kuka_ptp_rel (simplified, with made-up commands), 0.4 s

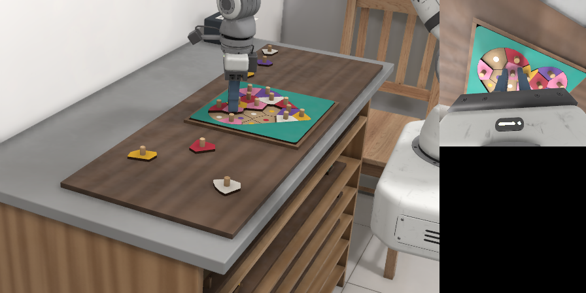R joints 19 39 109 0 32 -43, 541 -166 35, 0 0 -100, 41 -91 0, 20. Torso joints 442. Camera 41 1165 617, 33 -84 -44, -92 -39 4

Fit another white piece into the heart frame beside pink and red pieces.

PTP_REL {A1 -0.18, A2 -1.92, A3 0.28, A4 0.00, A5 1.64, A6 0.17}
